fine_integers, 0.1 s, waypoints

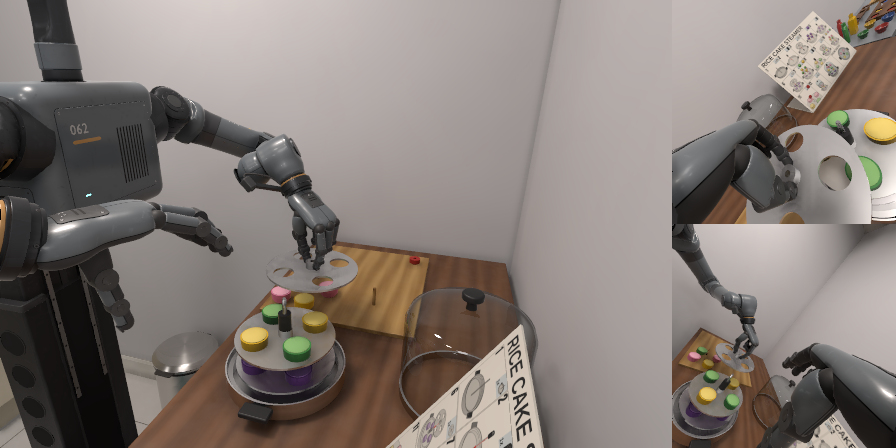R 435 -289 332, 25 44 -86, 44 75 50, 96, tips 17 -13 122, 29 106 123, 6 107 125, -18 107 121. L 496 67 195, 2 0 -100, -88 47 -2, 10, tips 15 -27 123, 25 -61 125, 6 -45 63, -14 -43 56. Base. Camera 705 -627 544, -22 91 -35, 97 24 1
43547,-28944,33193,7599,28093,7604,9600,1685,-1270,12194,2906,10597,12349,560,10701,12461,-1797,10680,12108,49643,6720,19504,-16142,26773,-229,969,1539,-2707,12323,2480,-6137,12480,560,-4515,6330,-1355,-4276,5642,0,0,0

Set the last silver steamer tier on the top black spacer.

43604,-28886,33138,7706,28077,7544,9600,1682,-1267,12195,2905,10593,12351,560,10697,12462,-1797,10676,12109,48643,2361,21504,-16175,26789,-250,0,1988,-4308,11893,2382,-4602,11921,560,-4466,6421,-1325,-4140,5762,10,2,-2
